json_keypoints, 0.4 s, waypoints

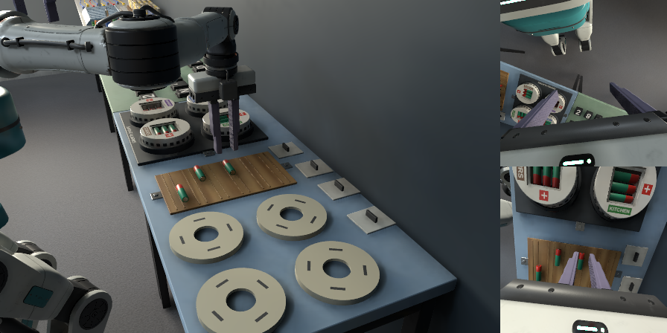R 393 -434 46, 1 0 -100, 86 -52 0, 26. L 327 89 285, 0 0 -100, 0 100 0, 128. Base. Camera -248 -979 483, 69 52 -51, 59 -81 -2
{"right": {"points": [392.6, -434.9, 165.7, 373.8, -422.5, 45.6, 413.2, -446.3, 45.8]}, "left": {"points": [327.5, 89.3, 404.7, 327.3, 163.1, 284.6, 327.5, 15.1, 284.8]}, "base": [0.0, 0.0, 0.000]}

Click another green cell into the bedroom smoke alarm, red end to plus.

{"right": {"points": [378.4, -451.7, 158.5, 359.0, -439.8, 38.5, 398.4, -463.6, 38.6]}, "left": {"points": [327.6, 89.3, 404.7, 327.5, 163.2, 284.6, 327.6, 15.2, 284.7]}, "base": [-0.1, -0.1, 0.000]}
